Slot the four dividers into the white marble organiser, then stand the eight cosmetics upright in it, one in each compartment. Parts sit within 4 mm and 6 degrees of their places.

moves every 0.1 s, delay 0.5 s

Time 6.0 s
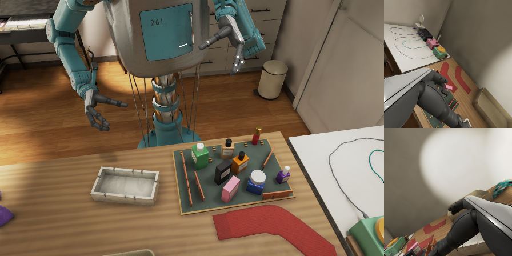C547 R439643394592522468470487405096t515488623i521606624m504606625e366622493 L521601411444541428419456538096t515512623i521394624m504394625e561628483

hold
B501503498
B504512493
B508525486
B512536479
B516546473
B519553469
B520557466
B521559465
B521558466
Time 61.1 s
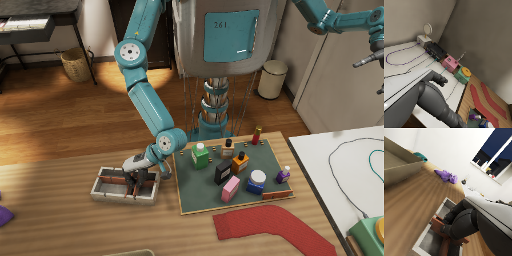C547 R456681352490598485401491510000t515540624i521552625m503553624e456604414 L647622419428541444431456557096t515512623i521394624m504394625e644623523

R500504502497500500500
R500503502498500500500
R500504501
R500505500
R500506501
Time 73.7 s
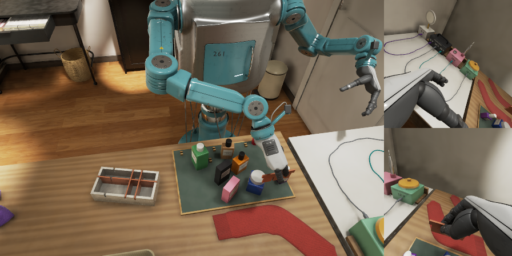C547 R564657350541591499498499400000t515540624i521551626m505555625e476605399 L647647419428541445431456557096t515512623i521394624m504394625e641650521

R453506503500519501500
R453505503500519501500
R453505503500519500500
R454505503500518500500
R454505503500518501500
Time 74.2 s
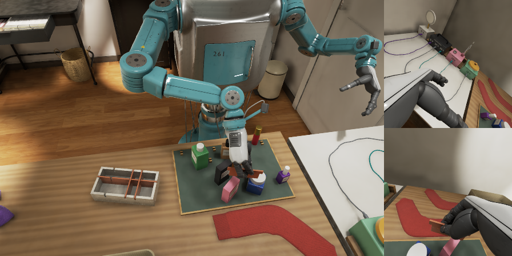C547 R537658351539591483462500408000t515540624i521551626m505555625e459605401 L647647419428541445431456557096t515512623i521394624m504394625e641650521

R454505503500519501500
R454505503500519500500
R454504502500519500500
R454504502500519500500
R454505503501518501500
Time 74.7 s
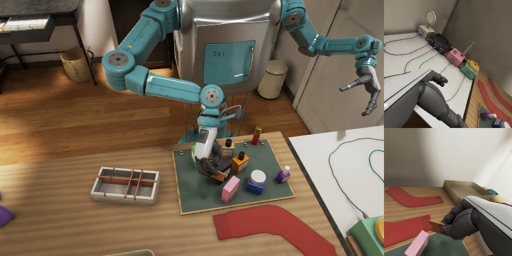C547 R514660352532591472435499424000t515540624i521551626m505555625e446607405 L647647419428541445431456557096t515512623i521394624m504394625e641650521

R454505503501518501500
R454504502500519500500
R454504502499519500500
R454504502500519501500
R454504502500518501500
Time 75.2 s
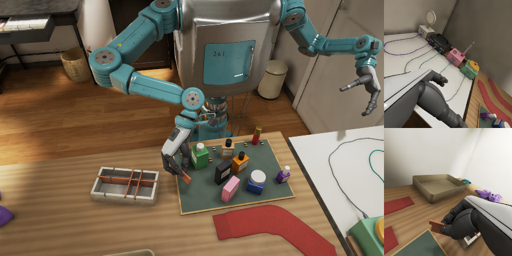C547 R489663353520591463413499450000t515540624i521551626m505555625e435608411 L647647419428541445431456557096t515512623i521394624m504394625e641650521

R455504502500518500500
R454504502500519500500
R454505502500519501500
R456506502500518501500
R460507501500516500500
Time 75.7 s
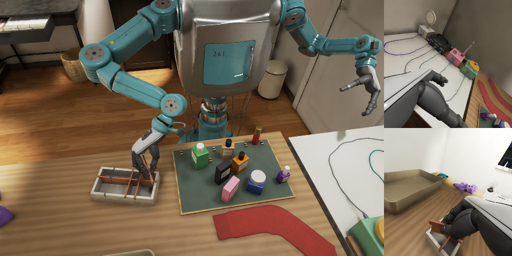C547 R463665354506591458402499483000t515540624i521551626m505555625e426609417 L647647419428541445431456557096t515512623i521394624m504394625e641650521

R467510501500513500500e496500504
R474513501500511501500e499500501
R485512500500507501500
R494509500
R498506500
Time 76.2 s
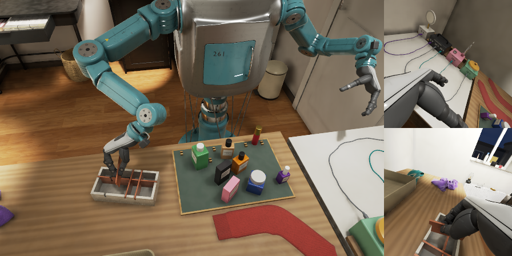C547 R439668355492591459401499516000t515540624i521551626m505555625e421609422 L647647419428541445431456557096t515512623i521394624m504394625e641650521

R499503500500500500500
hold
hold
hold
hold
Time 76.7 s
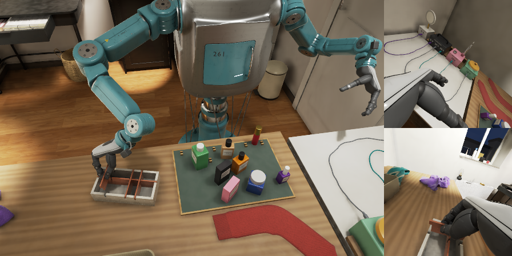C547 R431673356487591460404498526000t515540624i521551626m505555625e421610423 L647647419428541445431456557096t515512623i521394624m504394625e641650521

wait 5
R501501500501500500500
R501502499503501500500
R501503499504501499500
R501503499504500499500
R500504499503500500500
R500505499
R500506500
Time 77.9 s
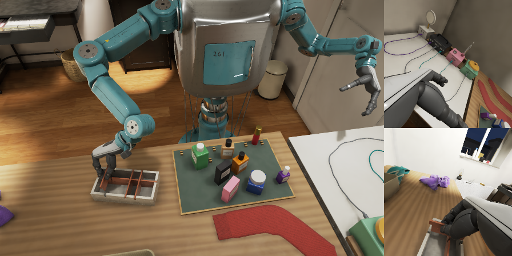C547 R431674356487591462404497527000t515540624i521551626m505555625e422610422 L647647419428541445431456557096t515512623i521394624m504394625e641650521

R500506500
R500506500
R500506500
R500506500
R500505500
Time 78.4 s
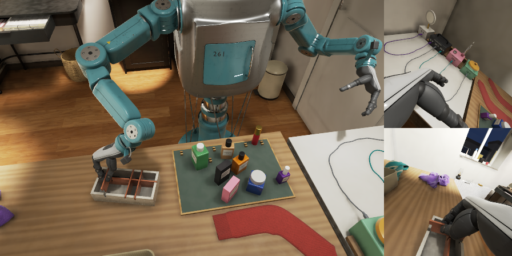C547 R432677355487593466404497527000t515540624i521551626m505555625e423611421 L647647419428541445431456557096t515512623i521394624m504394625e641650521

R500504500
R500502499
R500502499
R500501499
R500502499
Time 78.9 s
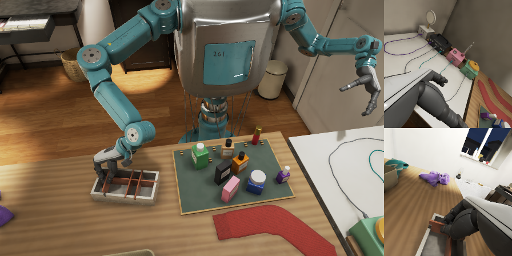C547 R432680355487593465404497527000t515540624i521551626m505555625e424612420 L647647419428541445431456557096t515512623i521394624m504394625e641650521

R500502499
R500503500499500500500
R500503501498500500500
R500504502497500500500
R500504502496500500500
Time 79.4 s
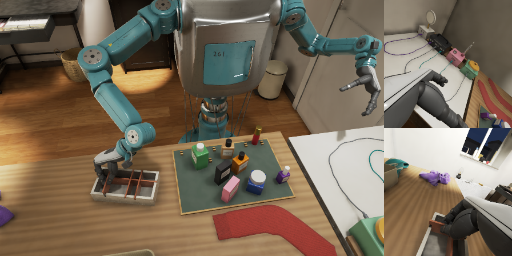C547 R432681355487593465404497527000t515540624i521551626m505555625e424613420 L647647419428541445431456557096t515512623i521394624m504394625e641650521

R500504502496500500500
R501504502496500500500
R501504502
R500504501499500501500
R500504500
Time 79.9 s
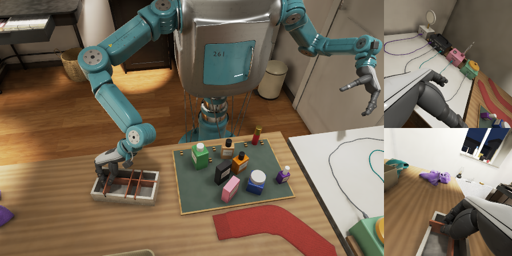C547 R432683355487591461404498527000t515540624i521551626m505555625e424613421 L647647419428541445431456557096t515512623i521394624m504394625e641650521

R500505500500500500500
R500504500
hold
hold
Rt505524489i498482491m500492496
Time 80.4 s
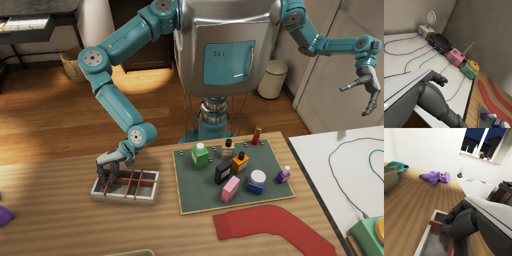C547 R432684356486590458404498527000t515540624i521551626m505555625e424615421 L647647419428541445431456557096t515512623i521394624m504394625e641650521

R500499500t502508497i499494498m500497499
Rt500499500i500501500m500501500
Rt500499500m500501500
Rt500499500i500501500m500502500
Rt500498500i500502500m500502500
Rt501495500i500509501m500506500
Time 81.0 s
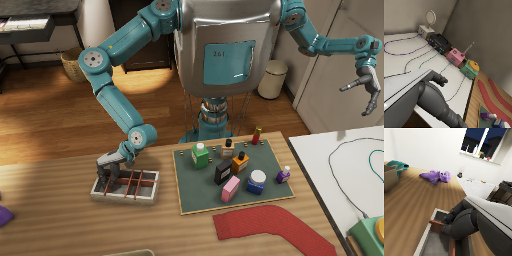C547 R432685356487590458404498527000t515539624i521552626m504555625e424615421 L647647419428541445431456557096t515512623i521394624m504394625e641650521

R500498500t501494500i500510499m500508500
R501493501t500496500i500506499m500508500
R503486502m500506500
R510478503500499500500m499500500
R518474506500497500500m500496500
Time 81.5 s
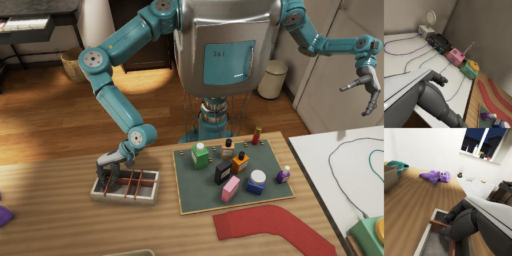C547 R432685356487590458404498527010t515534624i521559627m505560625e424615421 L647647419428541445431456557096t515512623i521394624m504394625e641650521

R530475511500496500500
R540478515500495500500m500497500
R547483516499494500500e511494488
R550487517499493500500e517488482
R550488518500493500500e521483479
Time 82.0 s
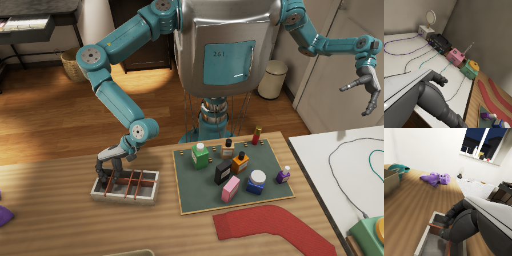C547 R436677357488590458403498525017t515532624i521562625m504565625e422612422 L647647419428541445431456557096t515512623i521394624m504394625e641650521

R550488518500493500500e526480477
R550488518500493499500e532477476
R550489517500493499500e536476477
R549488517500493500500e542474478
R550488518500493500500e547473480
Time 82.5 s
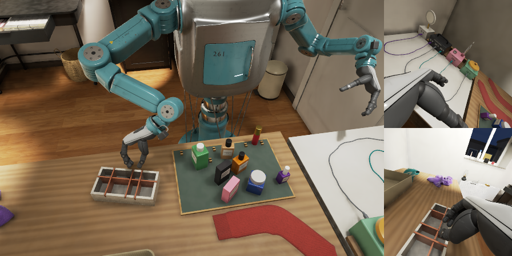C547 R460667366492589455401499514016t515531624i521562625m504562625e429607415 L647647419428541445431456557096t515512623i521394624m504394625e641650521

R550488518500493499500e549471485
R550488518500493499500e551470489
R549488518500494499500e555468494
R550489517501494500500e558468500
R550488517500493500500e555472505
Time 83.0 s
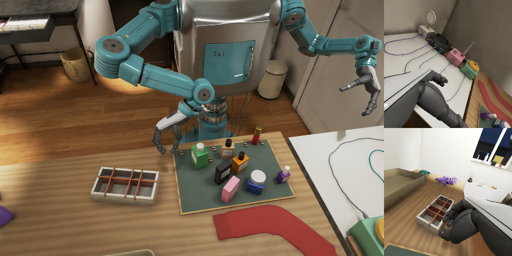C547 R490660376499589453400499499016t515531624i521562625m504562625e449594403 L647647419428541445431456557096t515512623i521394624m504394625e641650521

R549490518500493500500e549487506
R548497517500493499500e542501505
R545504515500493499500e538507505
R533515512500495499500e530516503
R520524508500497500500e517530498
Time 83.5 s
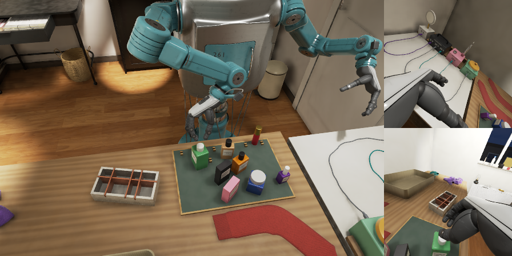C547 R514655385505588453401499489016t515531624i521562625m504562625e479577401 L647647419428541445431456557096t515512623i521394624m504394625e641650521

R509523503e504534495
R503517501e499528496
R501509500e498516498
hold
hold
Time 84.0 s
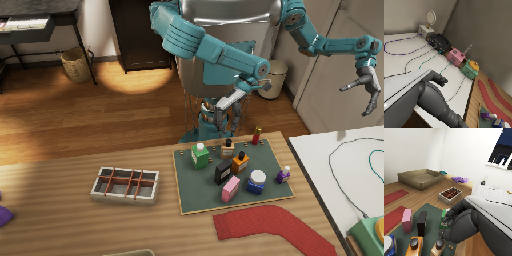C547 R535661392509588454402499479016t515531624i521562625m504562625e497584403 L647647419428541445431456557096t515512623i521394624m504394625e641650521

L500500500
R499501500t500497500i500503500m500503500
R499507500t500491500i500508500m500509500
R500513500500500499500t500491500i500509500m500509500e499513499
R500517500e499518499
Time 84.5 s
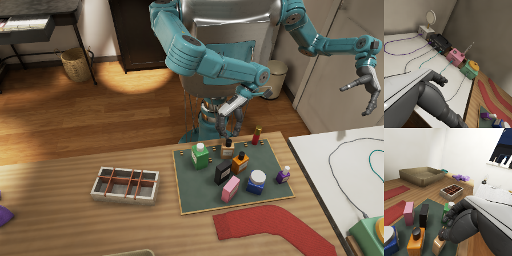C547 R535664392510588454402500479016t515531624i521562625m504562625e497592401 L647647419428541445431456557096t515512623i521394624m504394625e641650521

R500517500m500503500e497520499
R500514500
R500511500
hold
R500502501
hold
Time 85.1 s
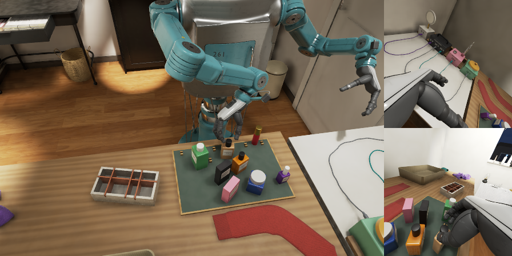C547 R535670392510588454402500479034t515522624i521572625m504571625e496599401 L647647419428541445431456557096t515512623i521394624m504394625e641650521

hold
R500494500
R500488500
R500483499e500483500
R500481499e502477501
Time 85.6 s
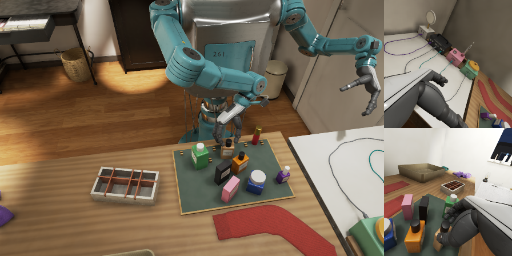C547 R535673393511588454402500479035t515522624i521572625m504572625e496601401 L647647419428541445431456557096t515512623i521394624m504394625e641650521

R500484500e501481501
R500489500500499501500
R500494500
hold
hold
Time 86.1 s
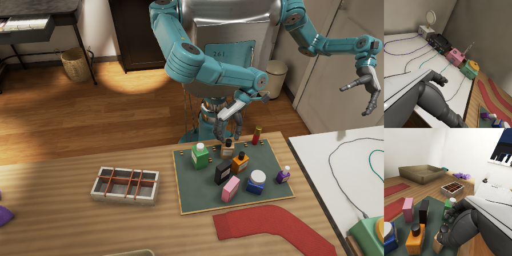C547 R535666392511588453402500479035t515522624i521572625m504572625e496595401 L647647419428541445431456557096t515512623i521394624m504394625e641649521

hold
R500507500
R500514500e499514499
R500517499e499518499
R500517499501501499500e498519499
R500515500e499515500
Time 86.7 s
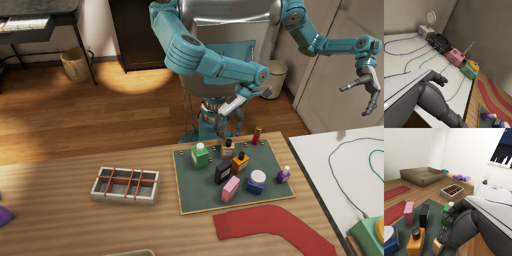C547 R535664392510588454403500478035t515522624i521572625m504572625e496592401 L647647419428541445431456557096t515512623i521394624m504394625e641649521

R500511500500500500500e500510500
R500506500
hold
hold
hold
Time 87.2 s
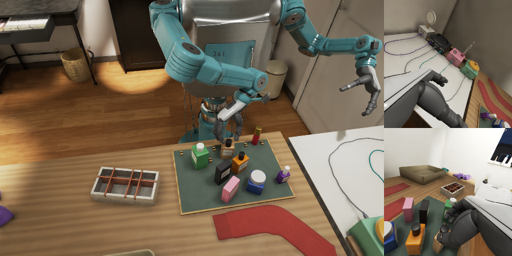C547 R535671392510588454402500479035t515522624i521572625m504572625e496600401 L647647419428541445431456557096t515512623i521394624m504394625e641650521

Rt501507501i500496501m500496501
hold
Rt501508500i500496500m500496501
Rt501507499i500495500m500495500
Ri500495500m500494500
Ri500495500m500494500
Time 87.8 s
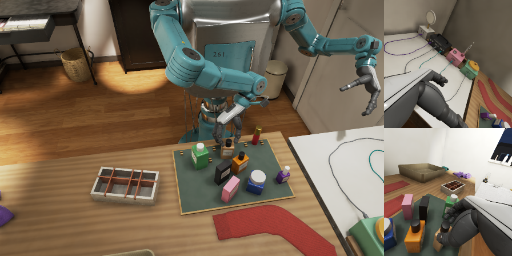C547 R535673392510588454402500478033t515523625i521571626m504571625e496601401 L647647419428541445431456557096t515512623i521394624m504394625e641650521

Rt500504500i500494499m500494499
Rt500507499m500493498
Rt500510498i500493498
Rt500512497i499492497
Ri499491497
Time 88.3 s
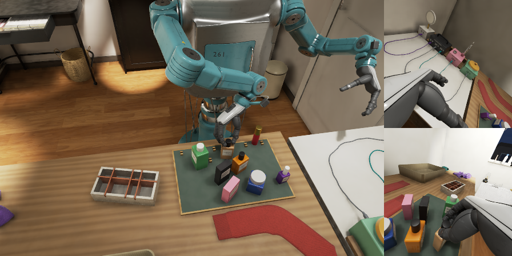C547 R535673392510588454402500478017t516531625i521563626m504564627e496601401 L647647419428541445431456557096t515512623i521394624m504394625e641650521

Rt499512497
R500499500
R500493500
R500484500e500484500
R500473500e499473500
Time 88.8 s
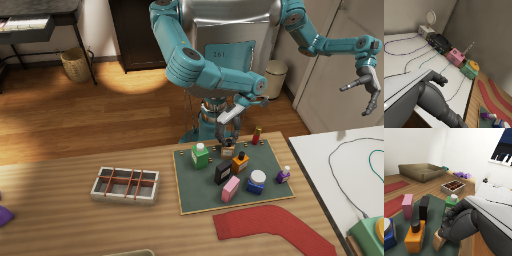C547 R535673392510588454402500478015t516531625i521560625m504562626e496601401 L647647419428541445431456557096t515512623i521394624m504394625e641650521

R500465500e498466501
R500457500e500455505
R500451500e501445510
R500447500e497443514
R497448498e492448516
